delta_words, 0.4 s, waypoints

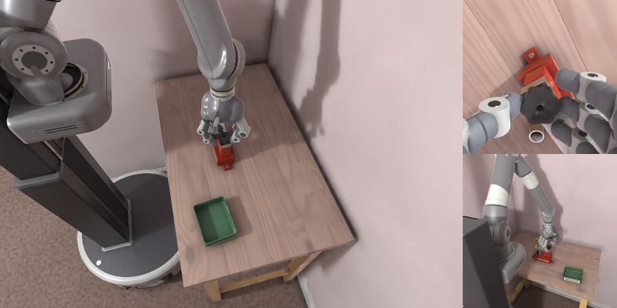R -23 659 504, 0 100 0, -95 0 31, 35, tips 0 -30 176, 30 23 178, 0 29 178, -30 24 178. Camera 798, 0 83 55, 100 0 0

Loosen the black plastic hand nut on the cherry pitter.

R left 1 up 1 ccw 45 close 16t500517495i500491496m500488496r500492498
